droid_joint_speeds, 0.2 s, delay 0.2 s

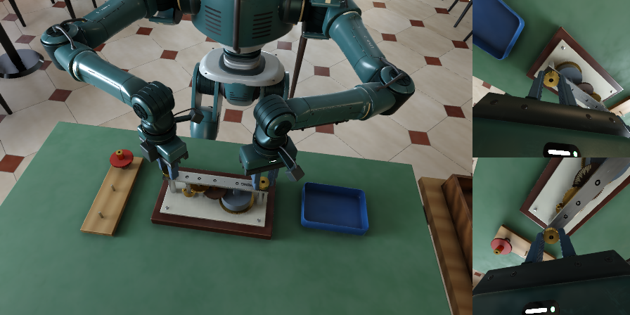R joints 85 29 -84 90 -94 93 -82, 494 -112 976, 0 0 -100, 60 80 0, 29. L joints 79 28 -75 90 -100 99 85, 496 113 975, 0 0 -100, 42 -91 0, 27. Torso joints 414. Base. Camera 924 87 1586, -62 -6 -78, -13 99 3

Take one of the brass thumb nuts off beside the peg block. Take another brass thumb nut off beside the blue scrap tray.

[0.03, 0.00, -0.02, 0.01, 0.02, -0.02, -2.23, 1.00, -0.08, -0.02, 0.13, 0.02, -0.07, 0.10, 2.24, 1.00, -0.001, 0.000, 0.000, 0.00]
